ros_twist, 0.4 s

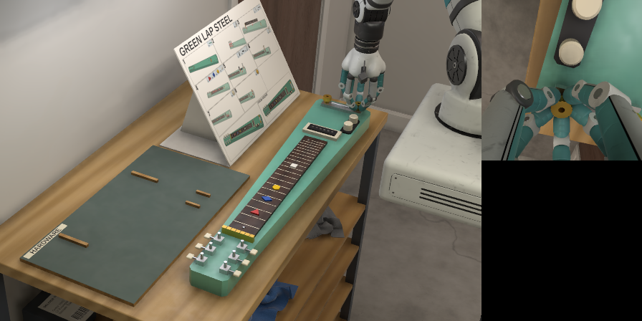R 390 -435 70, -1 0 -100, 79 -62 0, 16, tips 0 -16 146, 16 -5 147, 10 12 147, -9 13 146, -16 -5 147. Base. Camera -56 1243 976, 35 -77 -54, -90 -44 4

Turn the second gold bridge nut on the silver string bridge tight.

twist: {linear: {x: 0.000, y: 0.000, z: 0.000}, angular: {x: 0.00, y: -0.01, z: -1.98}}
gripper: {position: 0.001}
thumb: {thumb_x: 0.000, thumb_y: 0.000, thumb_z: 0.000}
index: {index_x: 0.000, index_y: 0.000, index_z: 0.000}
middle: {middle_x: -0.003, middle_y: 0.001, middle_z: 0.001}
ring: {ring_x: 0.002, ring_y: 0.001, ring_z: -0.001}
little: {little_x: 0.001, little_y: -0.003, little_z: 0.001}
cmd_vel: {linear: {x: 0.000, y: 0.000}, angular: {z: 0.000}}
